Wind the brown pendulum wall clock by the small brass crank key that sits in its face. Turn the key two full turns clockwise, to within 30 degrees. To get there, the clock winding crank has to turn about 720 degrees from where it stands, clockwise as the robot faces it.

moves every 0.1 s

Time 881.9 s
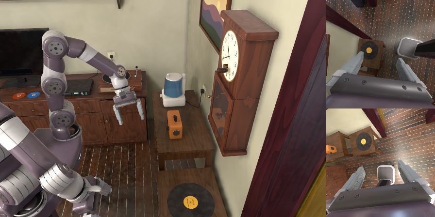C535 R455678366536590523507522403094e385583376 L463677475525590464403524494094e398584476

R499499500 L499499500500500500460
L503499503502499499460
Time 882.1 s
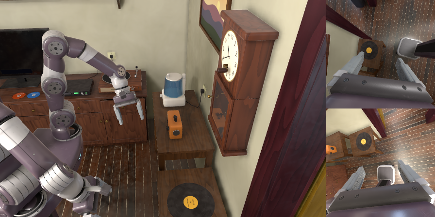C535 R455678366536590523507522403094e384583376 L463677475525590465403525494075e398584476

L509500508504498498460
L519500516508496496490
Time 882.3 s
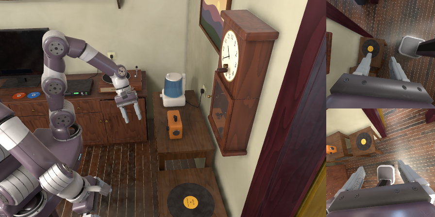C535 R455678366536590523507522403094e384583376 L465677477527591467404526493051e399584476

R500500500 L529498524512494493500
L536495528513493490500
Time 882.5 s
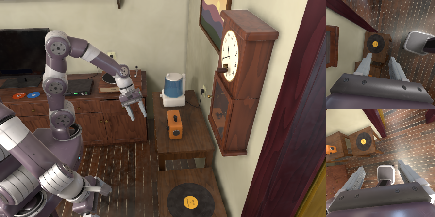C535 R455678366536590523507522403094e384583376 L473677483534592479406533491050e401584477

L539492528514493489500
L541487527514492487500
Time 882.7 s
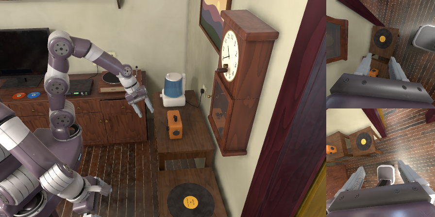C535 R455678366536590523507522403094e385583376 L482675489542590490410541490050e403584477

L542483524513493485500
L542480521511494484500
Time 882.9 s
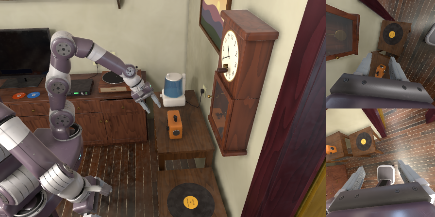C535 R455678366536590523507522403094e385583376 L489672493550587498414549490050e405585477

L542477519510494484500
L541473516509494483500
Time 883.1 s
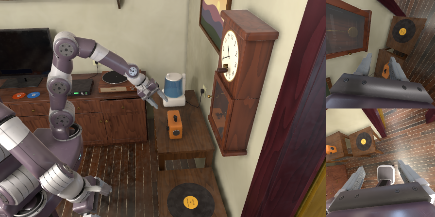C535 R455678366536590523507522403094e385583376 L498668497559580506420559490050e408586478

L541470512509496481500
L539468508508497481500
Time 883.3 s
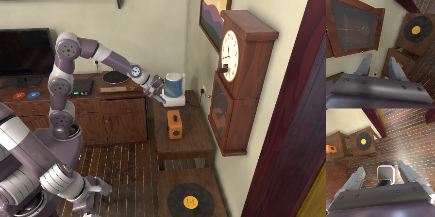C535 R455678366536590523507522403094e385583376 L508662500569571513429570492050e410586478

L538466504506497481500
L536463501505498480500
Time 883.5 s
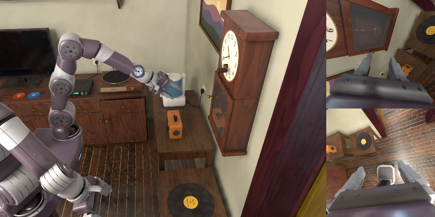C535 R455678366536590523507522403094e385583376 L518653501579558518442581494050e412587478

L534462497505500480500
L532460493503501480500
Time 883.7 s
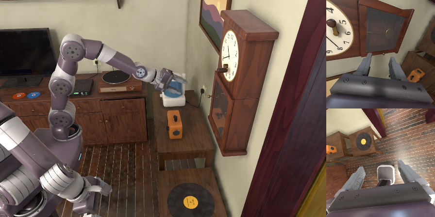C535 R455678366536590523507522403094e385583376 L525645500587545520454589497050e414588477

L530460490502502480500
L527460488502503480500
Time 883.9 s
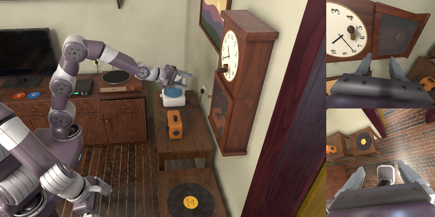C535 R455678366536590523507522403094e385583376 L530639499591536519464593498050e416589477

L524460485501504480500
L520461483501505480500
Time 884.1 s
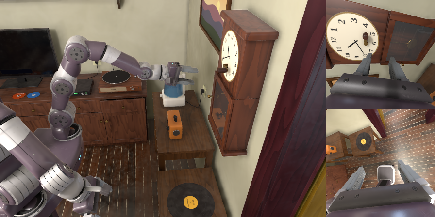C535 R455678366536590523507522403094e385583376 L537628495597519516481598500050e418589477

L516464482500505482500
L511470485500504486500
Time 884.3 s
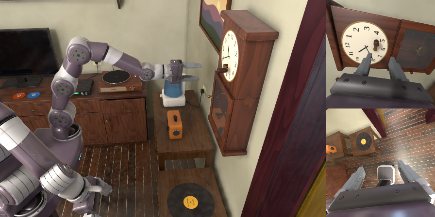C535 R455678366536590523507522403094e385583376 L541621491599507513493600500050e420590476

L506480489500503491500
L502489494500503494500
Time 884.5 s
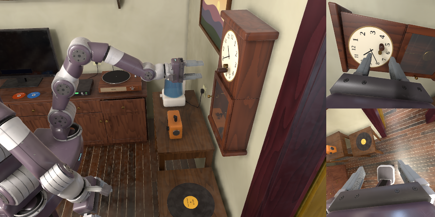C535 R455678366536590523507522403094e385583376 L542618489599501511499600500050e421591476

L499495498
L498498500
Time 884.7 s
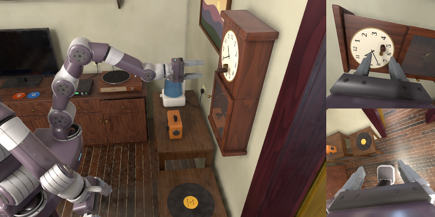C535 R455678366536590523507522403094e385583376 L542617489600500510500600500050e421591476

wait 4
L497498500
hold
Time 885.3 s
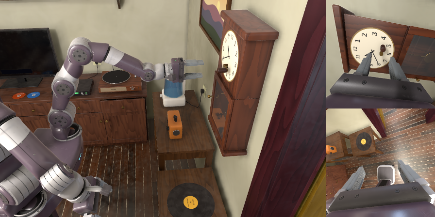C535 R455678366536590523507522403094e385583376 L542617489600500510500600500050e421591476

hold
hold
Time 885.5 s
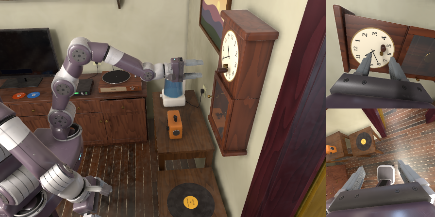C535 R455678366536590523507522403094e385583376 L542617489600500510500600500050e421591476

L507500500
L516502500
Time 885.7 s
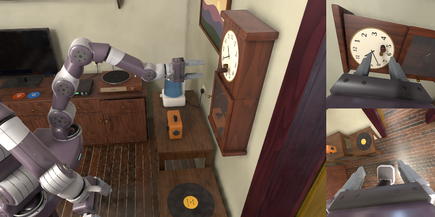C535 R455678366536590523507522403094e385583376 L544617489600500510500600500050e422591476

L525503500
L531503500
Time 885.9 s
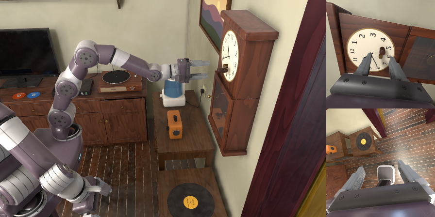C535 R455678366536590523507522403094e385583376 L550618489600500510500600500050e427594477

L532502501
L529501502
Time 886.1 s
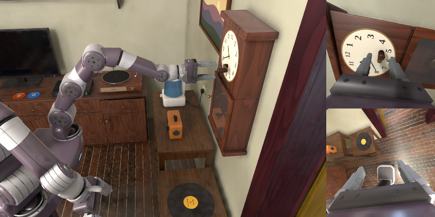C535 R455678366536590523507522403094e385583376 L558619489600500510500600500050e433597477

L523500502
L517499502500501500500
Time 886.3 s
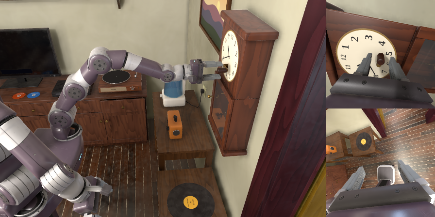C535 R455678366536590523507522403094e384583376 L562619490600500510500600500050e438601477

L510498502
L505498501
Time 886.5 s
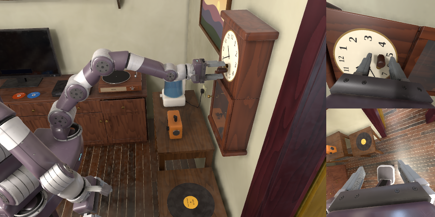C535 R455678366536590523507522403094e384583376 L565619490600501509499600500050e440603478

L502498500
hold
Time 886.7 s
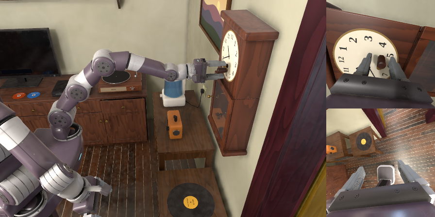C535 R455678366536590523507522403094e384583376 L566619490600500509500600500050e441604478

hold
L498499500500500500466
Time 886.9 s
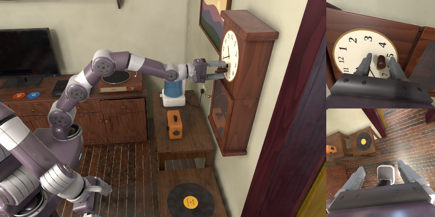C535 R455678366536590523507522403094e384583376 L566619490600500509500600500050e441604478

hold
hold
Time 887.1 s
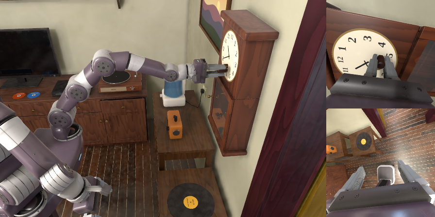C535 R455678366536590523507522403094e384583376 L566619490600501509499600500021e441604478

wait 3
L498498500500500499490
L498498500500500499506
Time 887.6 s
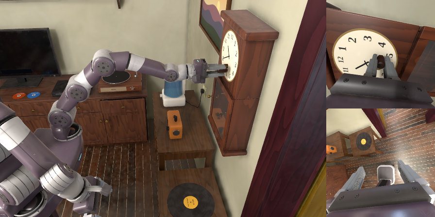C535 R455678366536590523507522403094e384583376 L566619490600500509500600500022e441604478

L499500499
L499504499
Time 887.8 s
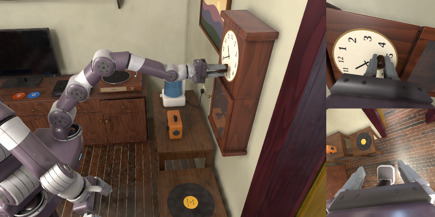C535 R455678366536590523507522403094e384583376 L566619490600500509500600500022e441604478

L498512501
L498521504
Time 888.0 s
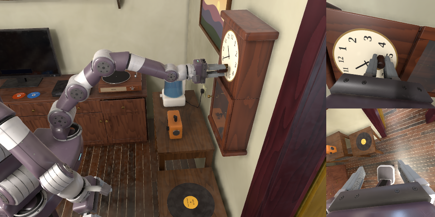C535 R455678366536590523507522403094e384583376 L566619490600500509500600500022e441604478

L497529512
L496537521499500501506
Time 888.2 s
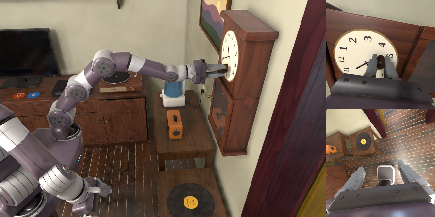C535 R455678365536590524507523403094e385583376 L566619490600497508503600502022e442604479

L495539533498499503500
L494537545497499504506
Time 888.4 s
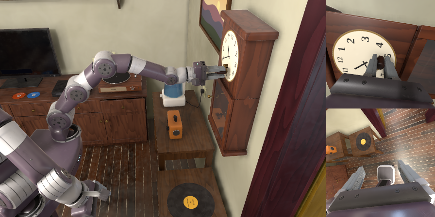C535 R454679363536590524507523403094e384583376 L566621490600496508503600503023e443606480

R500497512 L500502513499500500500
R500496515 L500499512
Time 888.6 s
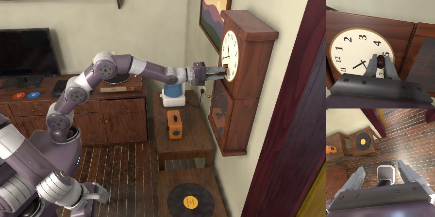C535 R455679362536590524507523403094e384583376 L566623491600498507502600504022e443606481

L499498513
L499498513
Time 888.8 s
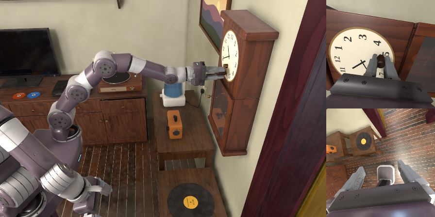C535 R455678366536590523507522403094e384583376 L566623491600499506501600503022e442605480

R498499500 L500498512
R498499503 L500498511
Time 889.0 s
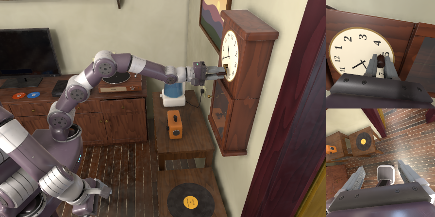C535 R455678365536590524507523403094e384583376 L566623491600499506501600503022e442606481

L499498511
R499499504 L499498510
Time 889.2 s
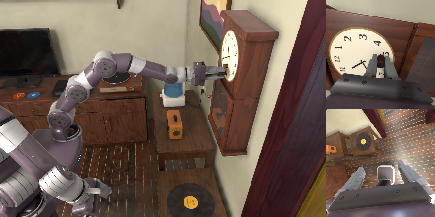C535 R455678365536590524507523403094e384583376 L566623491600499506501600503022e442605480

L499498508
hold
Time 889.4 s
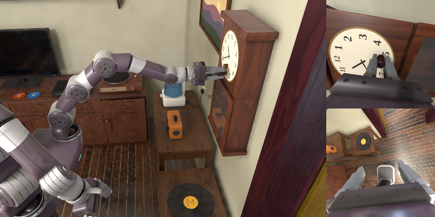C535 R455678366536590523507522403094e384583376 L566623491600499506501600503022e442605480

L499498506
hold
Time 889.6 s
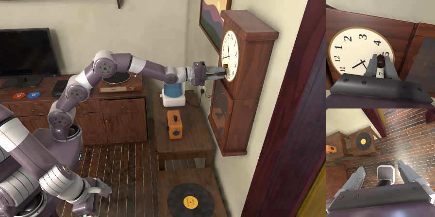C535 R455678366536590523507522403094e384583376 L566623491600499506501600503022e442605480

L499498504
hold
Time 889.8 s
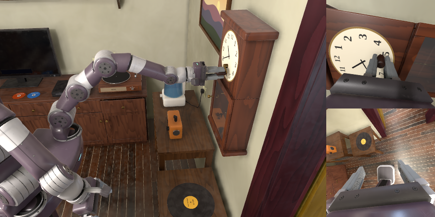C535 R455678366536590523507522403094e384583376 L566623491600498507501600502022e442605480

L499498503
R499499501 L499500502499498499500
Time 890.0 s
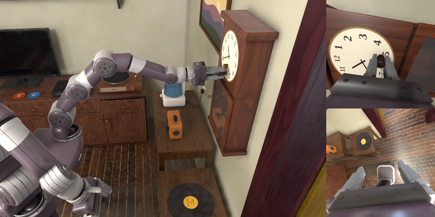C535 R455678366536590523507522403094e385583376 L566623491600498507501600502022e442605479

L499503501498497499500
L499507504499497499500
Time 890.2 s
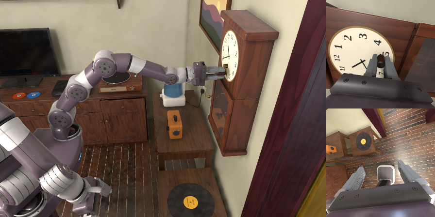C535 R455678366536590523507522403094e385583376 L566623491600499509501600501022e442605479

L499512507
L499517511
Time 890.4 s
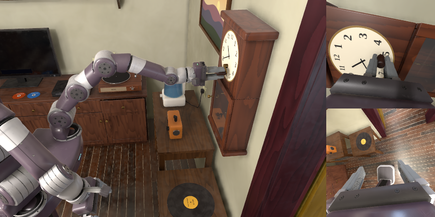C535 R455678366536590523507522403094e385583376 L566623491600498509502600500022e442605479

L498520516
L498522519
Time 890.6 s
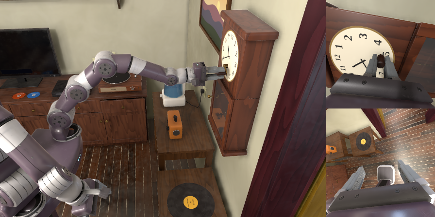C535 R454678364536590524507523403094e385583376 L566623491600497509503600502023e443606480

R500498506 L498523520
L498524521498498502500
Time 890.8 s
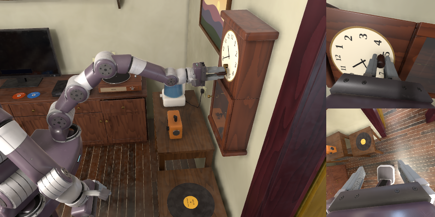C535 R454679364536590524507523403094e385583376 L566623491600496509504600502023e443606480

L498524522
R501498509
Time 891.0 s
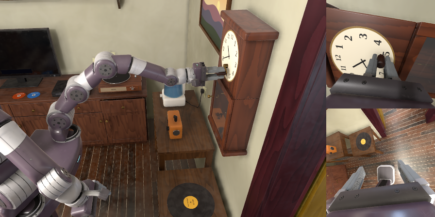C535 R454679364536590524507523403094e384583376 L566623491600496509504600502023e443606481

hold
L497523522497498502490
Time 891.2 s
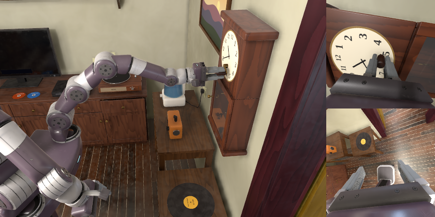C535 R454679364536590524507523403094e384583376 L566623491600496509504600503023e443606481

L500502510499500500500
hold
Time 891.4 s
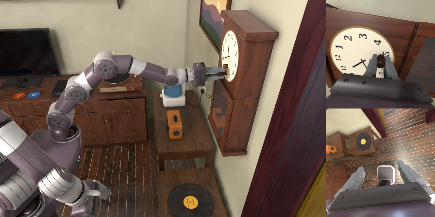C535 R455679365536590524507523403094e384583376 L566623491600497509503600503022e443606480

L500501511
L500501510
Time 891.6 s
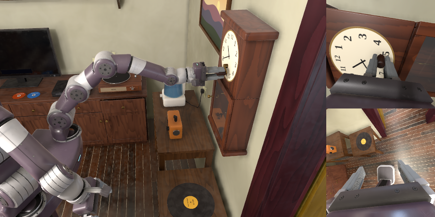C535 R455678366536590524507522403094e384583376 L566623491600497509502600503022e442606480

hold
R499499504 L500503512500500499500
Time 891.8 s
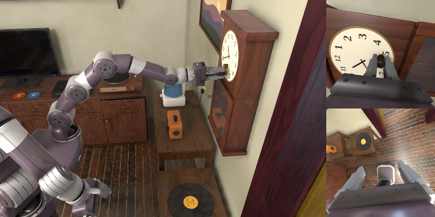C535 R455678365536590524507523403094e384583376 L566623491600498509502600503022e443606480

L500508514507499500500
L500513517514499502500
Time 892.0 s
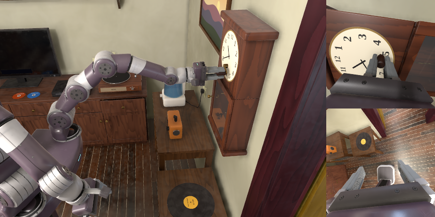C535 R455678365536590524507523403094e384583376 L566623491600498508502600505022e443606480

L500517519519497502500
L500518521520496502500
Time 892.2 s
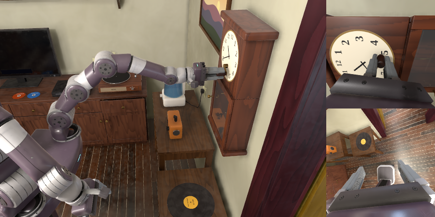C535 R454678365536590524507523403094e384583376 L566624492600499506500598520022e443606481

L500517522520497501500
L500516522518497501500
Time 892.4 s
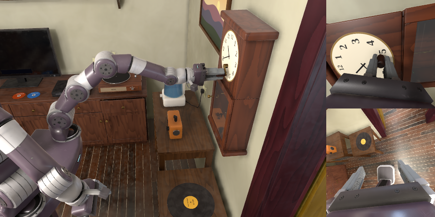C535 R454679364536590524507523403094e384583376 L566625492600499507498594534022e443606481

L500514520511497500500
R500498506
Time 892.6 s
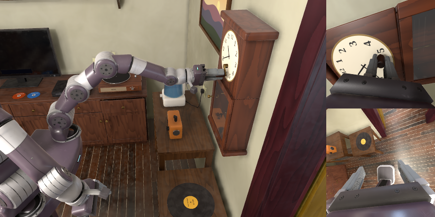C535 R454679365536590524507523403094e384583376 L566626493600499507498591542022e443607482

hold
hold
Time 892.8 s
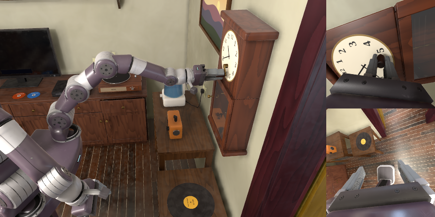C535 R454679365536590524507523403094e384583376 L566626493600499507498590544022e443607481

L500511518507498500500
L500511520517498501500
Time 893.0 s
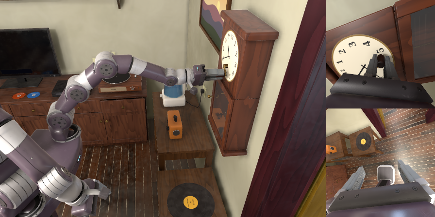C535 R454679365536590524507523403094e384583376 L566626493600499508497588547022e443607482

L500512524531498502500
L499511529543498503500
